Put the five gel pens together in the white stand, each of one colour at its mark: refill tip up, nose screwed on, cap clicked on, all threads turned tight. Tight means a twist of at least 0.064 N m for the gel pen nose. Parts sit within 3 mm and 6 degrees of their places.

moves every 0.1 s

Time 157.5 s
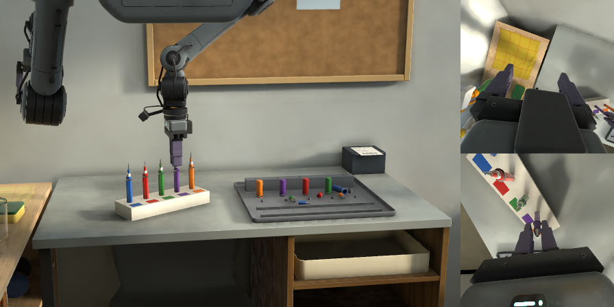C513 R458619708500600500474500597020e514502714 L360570719476590537594512531094e392561620

hold
R500500500500501500480
hold
hold
hold
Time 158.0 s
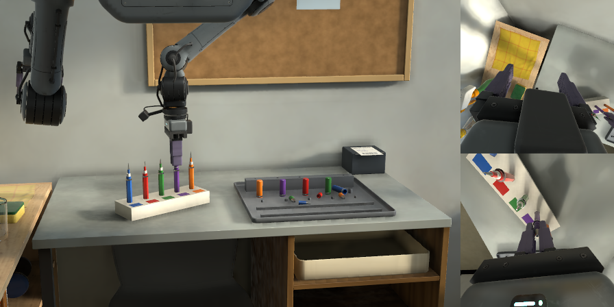C513 R458619708500600500475500597013e514501714 L360570719476590537594512531094e392561620

hold
hold
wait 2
R500500500500521500504
R500500500500542500500
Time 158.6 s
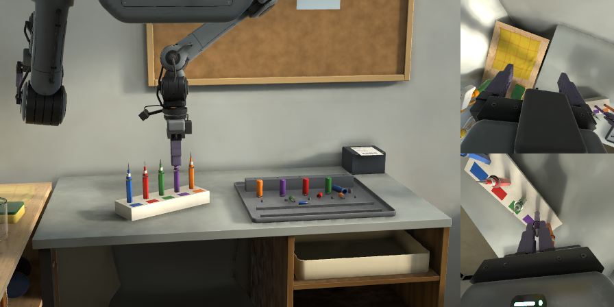C513 R458619708500600500496500600013e515503714 L360570719476590537594512531094e392561620

R500501500500550500500
R500501500500550500500
R500501500500550500500
R500501500500551500500
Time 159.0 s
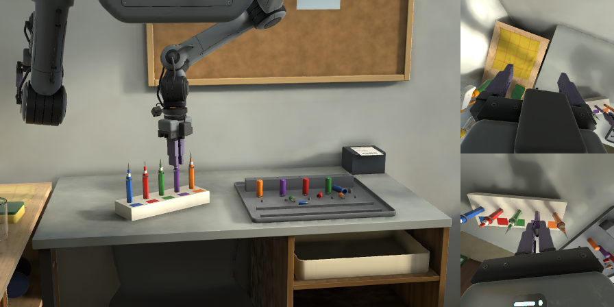C513 R458619708500600500559500581013e520511712 L360570719476590537594512531094e392561620

R500500500500551500500
R500500500500550500500
R500501501500550500500
R500501501500550500500
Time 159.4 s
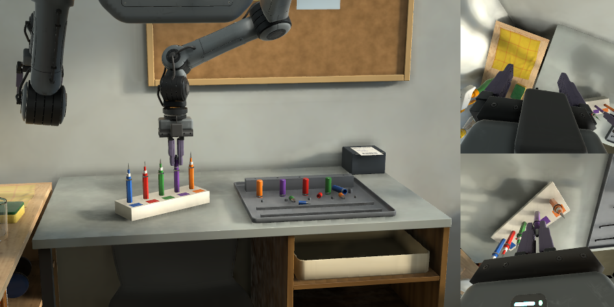C513 R458619708500600500599500517013e524518708 L360570719476590537594512531094e392561620

R500501500501550500500
R500500500501551500500
R500500501500551500500e503512492
R500501501500550500500
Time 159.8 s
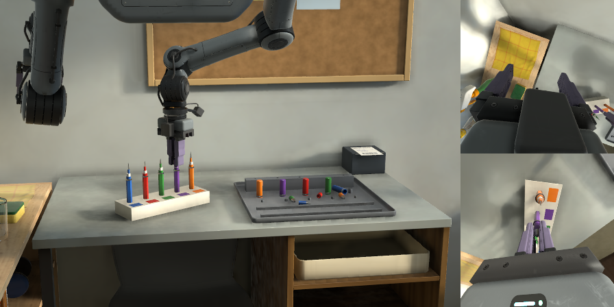C513 R458620708500600500582500443013e527524705 L360570719476590537594512531094e392561620

R500501501500550500500
R500501500500551500500
R500501500500551500500e501505497
R500500500500550500500e500500500
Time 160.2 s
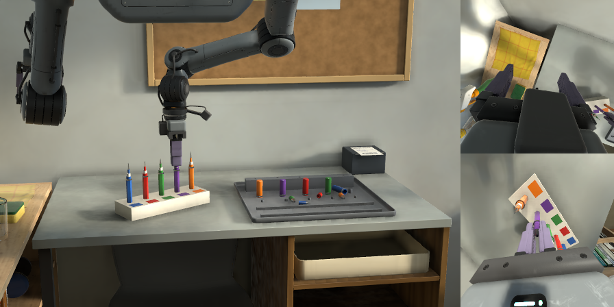C513 R458620708500600500520500402013e528529702 L360570719476590537594512531094e392561620

R500500500500550500500e500499501
R500501500500551500500e501501499
R500501500500551500500e500501499
R500500500500550500500e500500500
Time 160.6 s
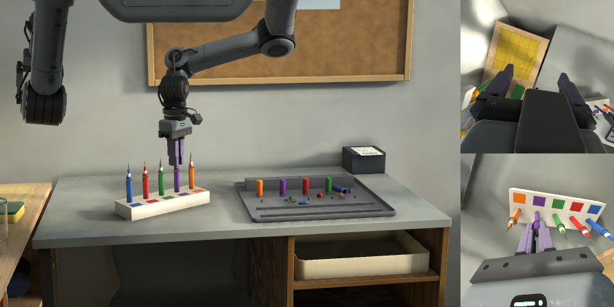C513 R458620708500600500439500421013e528529701 L360570719476590537594512531094e392561620

R500500500500550500500e501501499
R500500500500549500500
R500500500500539500500
R500501500500527500510
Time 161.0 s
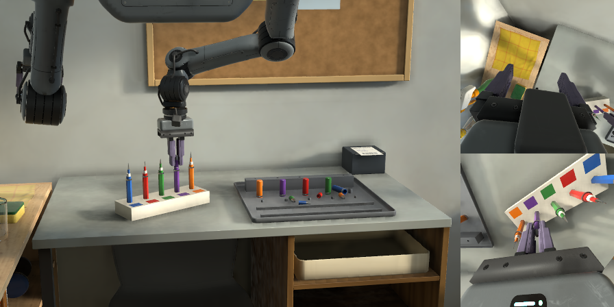C513 R458620708500600500404500474013e528531699 L360570719476590537594512531094e392561620

R500501500500514500507
R500500500
R500500500
hold
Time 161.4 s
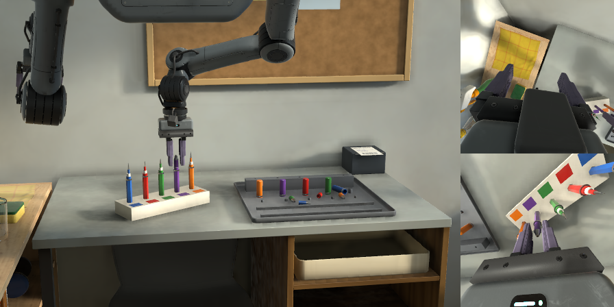C513 R458620708500600500402500481023e528532699 L360570719476590537594512531094e392561620

hold
hold
hold
R500500500500477500500e500492507
R500500500500454500500
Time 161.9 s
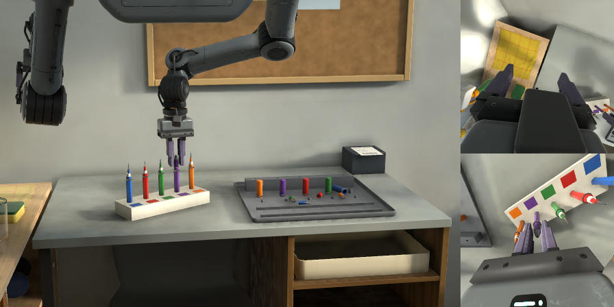C513 R458620708500600500409500458020e528531700 L360570719476590537594512531094e392561620

R500500501501447500500
R500500500500447500500
R500500499500446500500
R500499500500446500500e495483511
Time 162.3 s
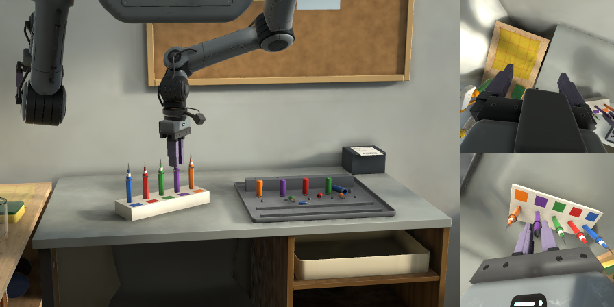C513 R458620708500600500468500405020e527525704 L360570719476590537594512531094e392561620

R500500500500446500500
R500500501500446500500
R500500500500446500500
R500499500500446500500e492482510
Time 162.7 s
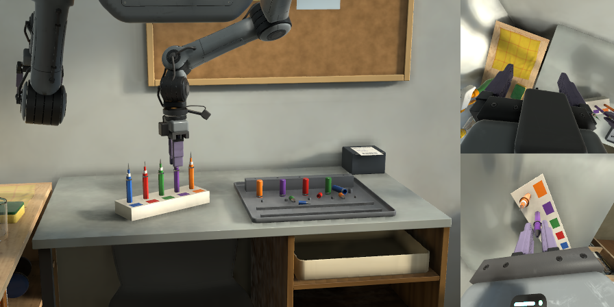C513 R458620708500600500538500407020e524518708 L360570719476590537594512531094e392561620

R500500500500446500500
R500500500500446500500
R500500500500447500500
R500500500500447500500e489481507
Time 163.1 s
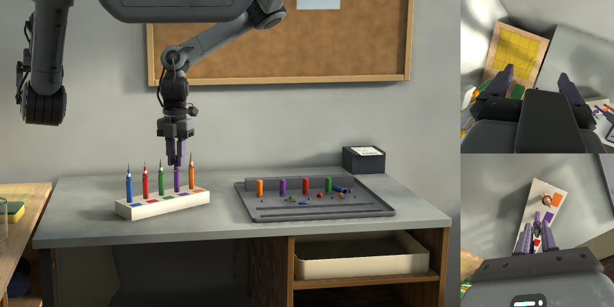C513 R458620708500600500597500474020e521511712 L360570719476590537594512531094e392561620

R500500500500446500500
R500499500500446500500
R500500500500446500500
R500500500500446500500e493490502
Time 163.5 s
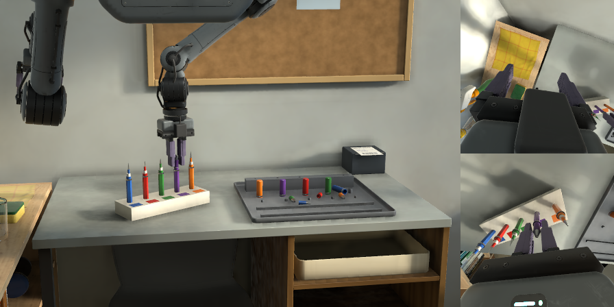C513 R458620709500600500584500554020e515503714 L360570719476590537594512531094e392561620

R500500500500446500500e499498500
R500500499500446500500e501501500
R500500500500446500500e500500500
R500500500500449500500e500499500
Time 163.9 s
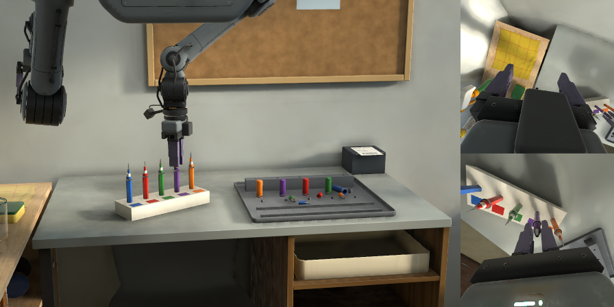C513 R458620708500600500519500598020e514502714 L360570719476590537594512531094e392561620

R500500501500459500500e500499500
R500500500500471500500e502502500
R500500500500485500500
hold
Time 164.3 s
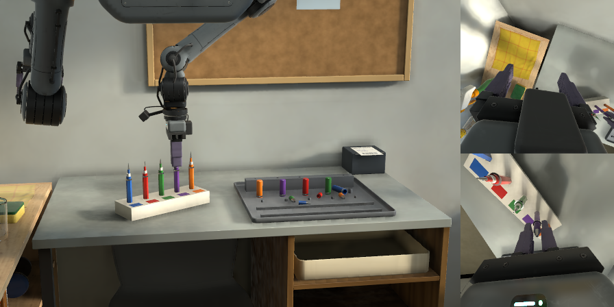C513 R458620708500600500483500599020e515503714 L360570719476590537594512531094e392561620

hold
R500500500500500500480
hold
hold
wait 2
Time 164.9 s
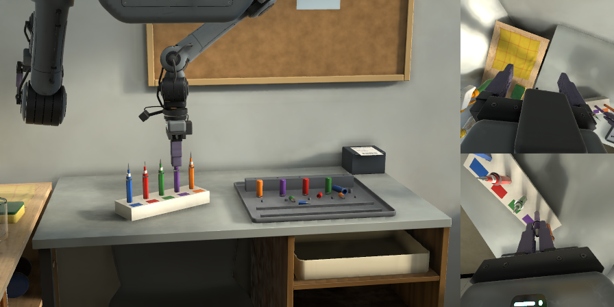C513 R458620708500600500483500599013e515502714 L360570719476590537594512531094e392561620

hold
hold
hold
R500500500500523500504
R500500500500545500500
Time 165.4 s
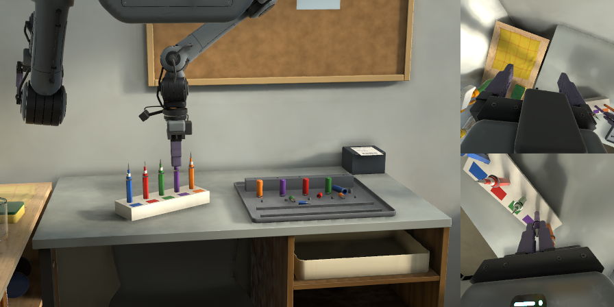C513 R458620708500600500497500600013e516504714 L360570719476590537594512531094e392561620

R500500500500552501500
R500500500500553501500
R499500500500554500500
R499500501500553500500
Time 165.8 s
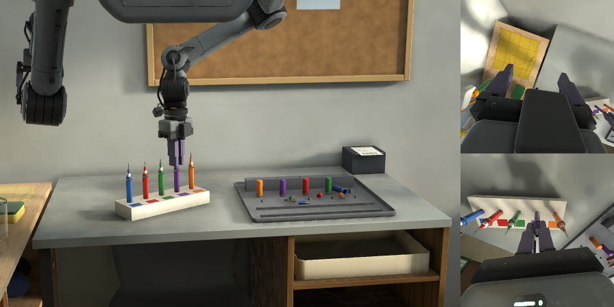C513 R458620708500600500562500578013e521512711 L360570719476590537594512531094e392561620

R500500501500553500500
R500500501500553500500
R500500501500553500500
R500500501501553500500
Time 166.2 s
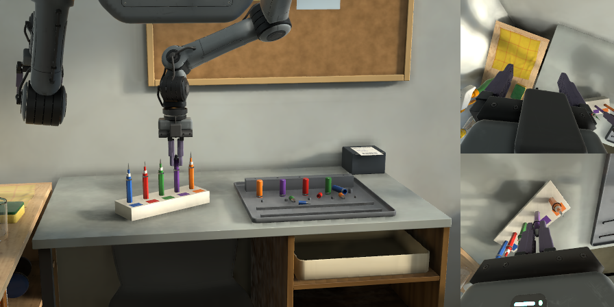C513 R458620708500600499600500499013e525520708 L360570719476590537594512531094e392561620

R500501501501553500500
R500501500500553500500
R500501500500554500500
R500501500500553500500e503512491
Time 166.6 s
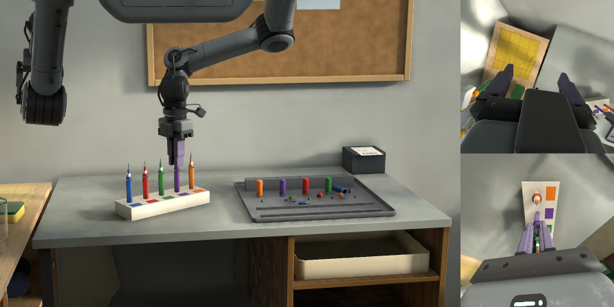C513 R458620708500600500568500427013e527527703 L360570719476590537594512531094e392561620

R500500500500553500500
R500500500500553500500e501505496
R500500500500553500500e500502499
R500500501500553500500e500500500
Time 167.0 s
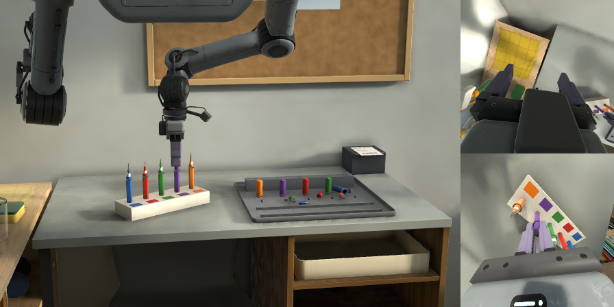C513 R458620708500600500495500400013e528529701 L360570719476590537594512531094e392561620

R500500500500554500500e500499500
R500500500500553500500e501501499
R500500500500553500500e500500500
R500500500500552500500
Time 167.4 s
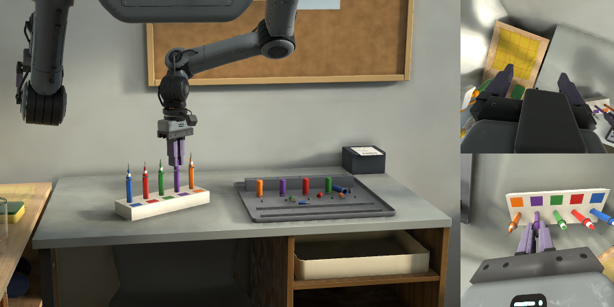C513 R458620708500600500424500435013e528529701 L360570719476590537594512531094e392561620

R500500501500542500500e501506496
R501500500500529500504
R500500500500515500500
R500500500500503500500
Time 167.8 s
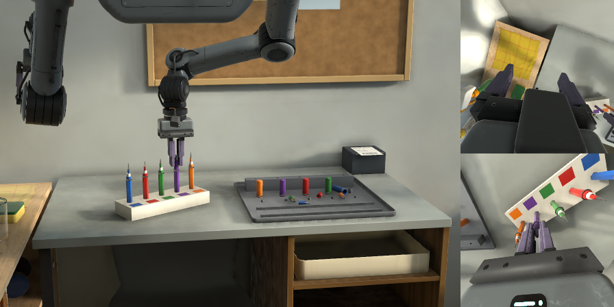C513 R458620708500600500403500475013e528532699 L360570719476590537594512531094e392561620

R500500501500490500500
R500500501500481500500
R500500500500485500500
R500500500500495500510
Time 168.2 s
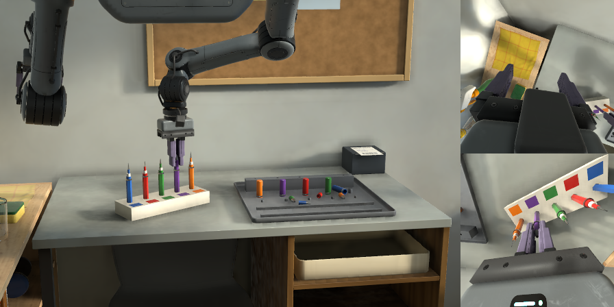C513 R458620708500600500409500459013e528531700 L360570719476590537594512531094e392561620

R500500500501499500507
hold
R500501500500500500500
hold
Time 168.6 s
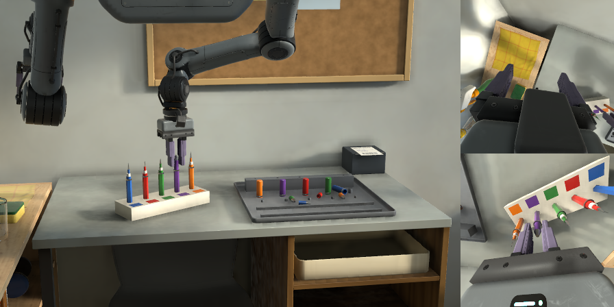C513 R458620708500600500410500457020e528531700 L360570719476590537594512531094e392561620

hold
hold
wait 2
R500492499e500491506
R501483500e501483512
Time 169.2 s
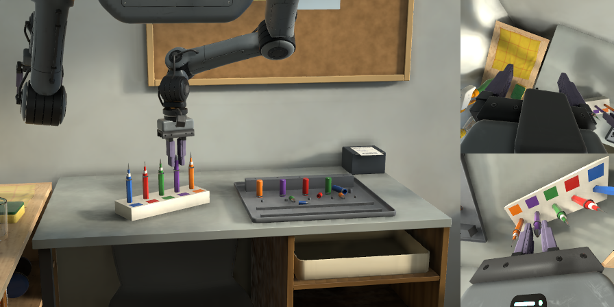C513 R458619708500600500410500457020e528529701 L360570719476590537594512531094e392561620

R504476502e504477516
R511475501500499500500e509472518
R527480503500493500500e522466519
R543488506499486500500e536467514
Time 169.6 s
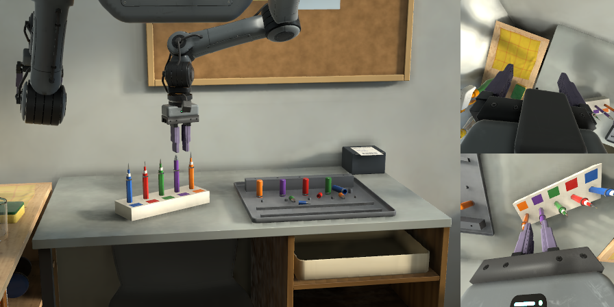C513 R464609709500600501412500453020e533517709 L359570719476590537594512531094e392561620

R554493507499477499500e547475505
R557496507500470500500e551480497
R558500507500468500500
R559502507500468500500
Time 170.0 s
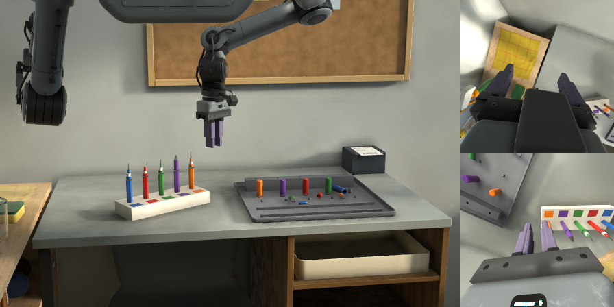C513 R488607712500600501438500422020e555507708 L360570719476590537594512531094e392561620

R558503507500467500500
R558505507500467500500
R558507508500467500500
R558509507500467499500
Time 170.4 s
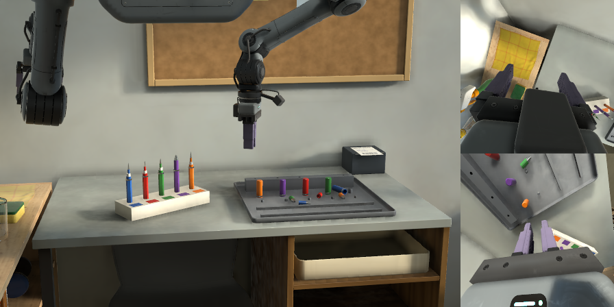C513 R511609715499600500477500403020e575501700 L360570719476590537594512531094e392561620

R557511507500467499500
R556513507500467500500
R556516507500467500500
R555520507500467500500
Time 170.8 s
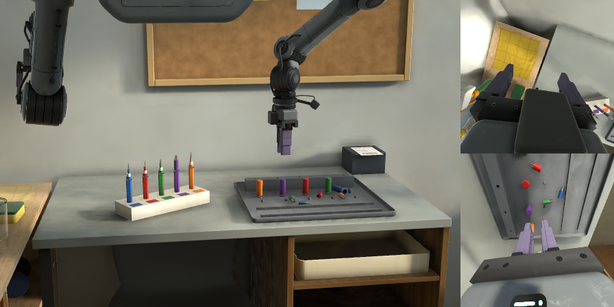C513 R539615719500600500532500405020e588497691 L360570719476590537594512531094e392561620

R550524507501466500500e510497490
R544526506501466500500
R535527505501467500500
R526528503500468500500e496513499
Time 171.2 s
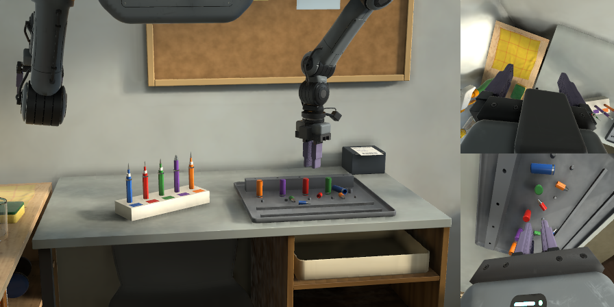C513 R557625721500600500570500428020e590498688 L360570719476590537594512531094e392561620

R516527502500470500500e493516501
R509524501501475500500e493515501
R505518501501482500500e494513501
R503512500500488499500e495509501
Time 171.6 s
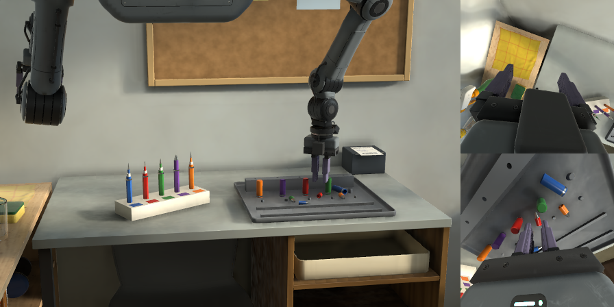C513 R563636722499600500593501463020e587504688 L360570719476590537594512531094e392561620

R500506500500494499500
R499502500
hold
hold
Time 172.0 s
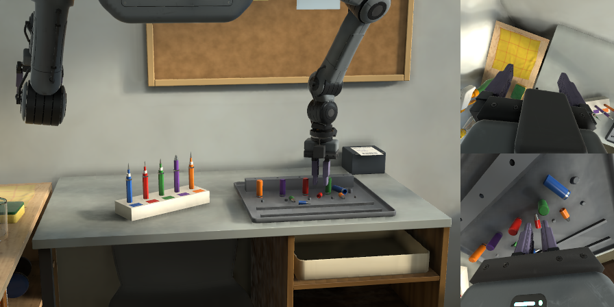C513 R564639722500600500595500470020e586505689 L360570719476590537594512531094e392561620

hold
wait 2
R499505499
R499512499
R499516499
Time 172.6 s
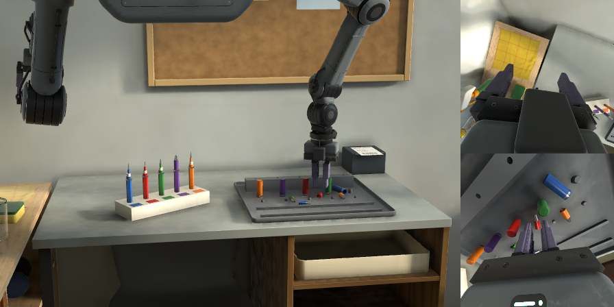C513 R564640722500600500595500470020e585507689 L360570719476590537594512531094e392561620

R499517500
R500515500
R499511500
R500507500
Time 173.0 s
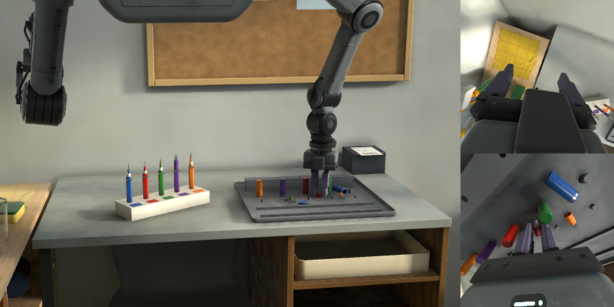C513 R563647722500600500595500470020e581512690 L360570719476590537594512531094e392561620

R500504500
hold
R500501500500501501480
hold
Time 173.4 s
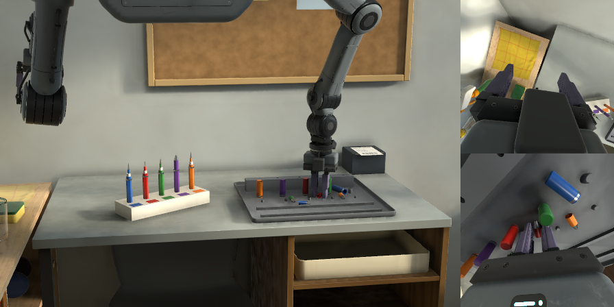C513 R563648722500600500595500469020e581513690 L360570719476590537594512531094e392561620

R500501500500500500500
hold
hold
R498501500
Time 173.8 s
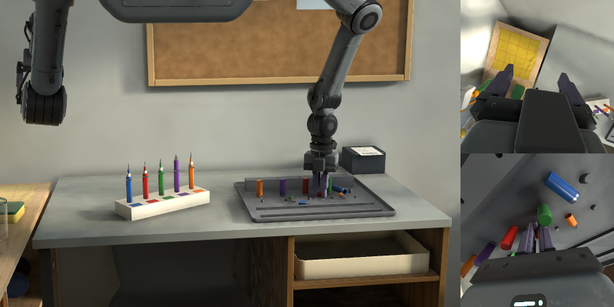C513 R564648722500600500595500469013e581513690 L360570719476590537594512531094e392561620

hold
hold
R499493500500500500504
R499484500501499500500
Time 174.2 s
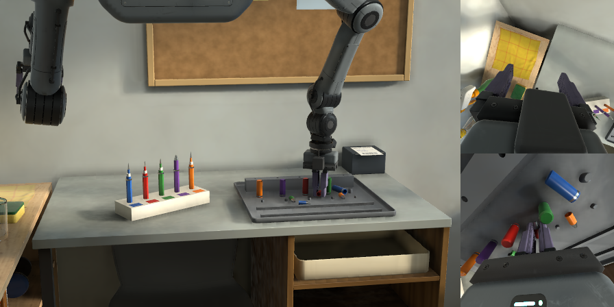C513 R563646722500600500595500469012e581512690 L359570719476590537594512531094e392561620

R499474500504497499500
R497467500507494498500
R489461498512491497500
R480457496515488497500
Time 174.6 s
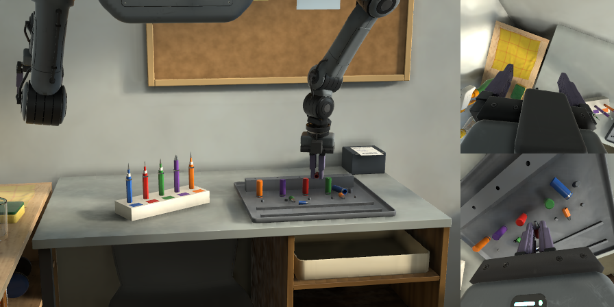C513 R561633722502599511598500478013e591502685 L360570719476590537594512531094e392561620

R470457492517486497500e521479480
R461459489518486498500e518486479
R454464487518486499500e513497480
R451470486518486500500
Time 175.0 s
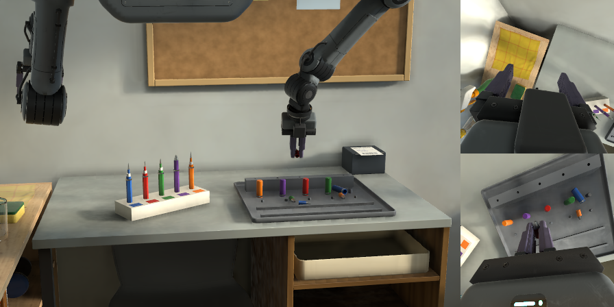C513 R542614716499592540600500502013e599496676 L360570719476590537594512531094e392561620

R450475485517487501500
R451479485516488502500e499521491
R451482485515488503500e495533488
R452485484515489503500e488542491
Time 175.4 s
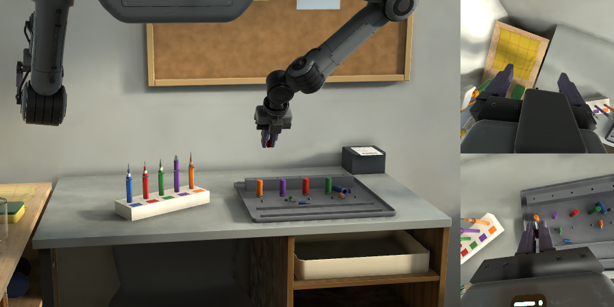C513 R521605710487580558598501520013e599504672 L360570719476590537594512531094e392561620

R451486484515489503500e480550492
R448488483516488504500e472554494
R444489481517488505500
R441490480517488506500
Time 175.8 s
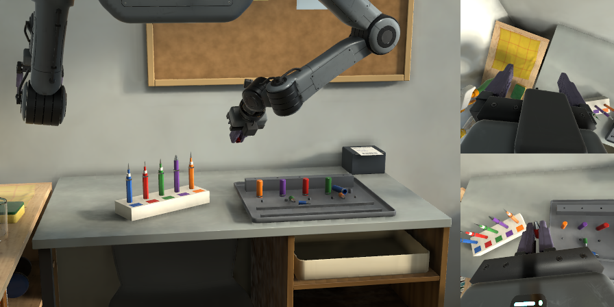C513 R501600703473566570594501535013e588525670 L360570719476590537594512531094e392561620

R440492479516487506500e467547480
R441495478516487507500e471541473
R441496477515488508500
R440497478514487509500
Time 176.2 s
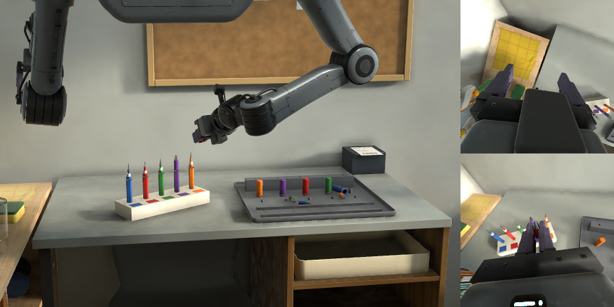C513 R471597692451543576584500554013e574543661 L360570719476590537594512531094e392561620

R441500478513487510500
R445503478513487510500e464520497
R450505479512487510500e465516499
R456506483512487511500e468513499
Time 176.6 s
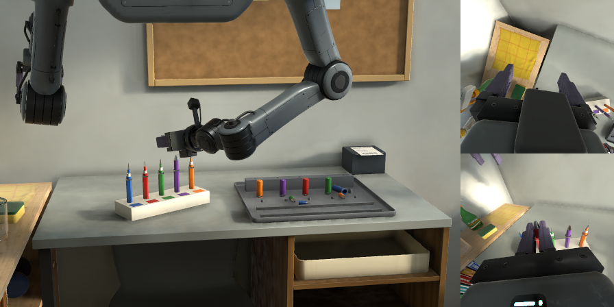C513 R451598684434522572574500568013e558552660 L360570719476590537594512531094e392561620

R465508485510488511500e472511498
R473511488509489510500
R481512491507491508500
R490510494505493506500
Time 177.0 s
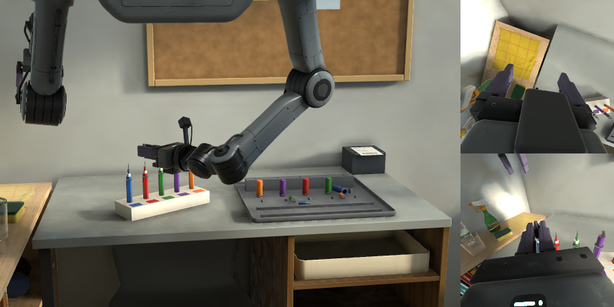C513 R437603678421500561561500579013e547557658 L360570719476590537594512531094e392561620

R496508497503496503500
R499504499501498501500
R500501500
hold
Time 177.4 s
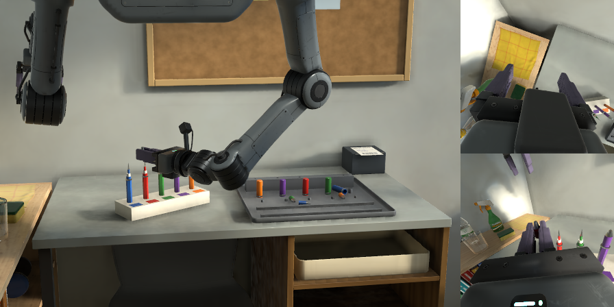C513 R437604678419497558559500581013e545557657 L360570719476590537594512531094e392561620

hold
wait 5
R500500511
R500500521500500501500
R500501527
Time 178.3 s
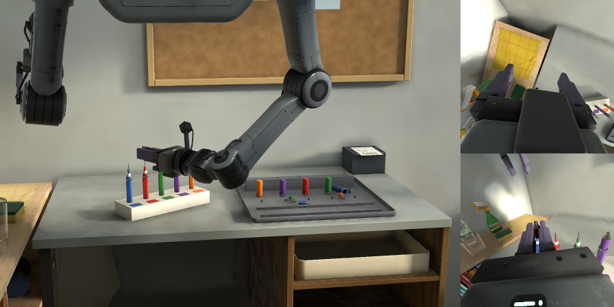C513 R437604681419497559559500581013e545557659 L360570719476590537594512531094e392561620

R500503526501500501500
R500503521
R500503515
R500504509
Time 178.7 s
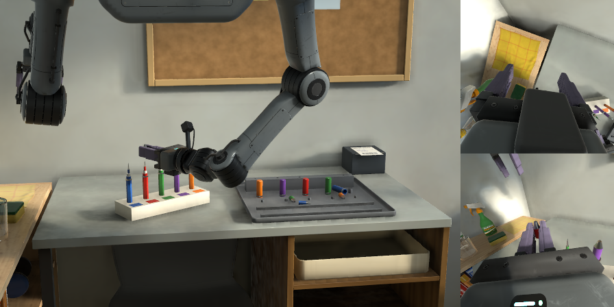C513 R437605691419495558559500581013e544556662 L360570719476590537594512531094e392561620

R500505505
R499507501
R500510500
R500512499
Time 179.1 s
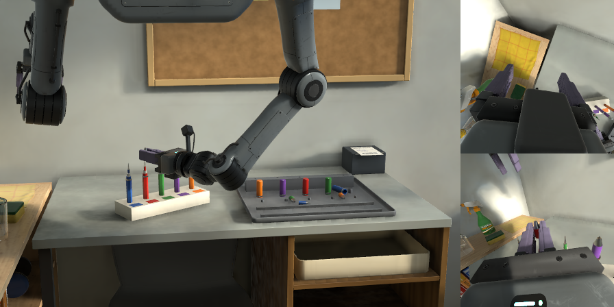C513 R437609693419496559559500581013e542557660 L360570719476590537594512531094e392561620

R500513500
R500512500
R500513499
R502512498
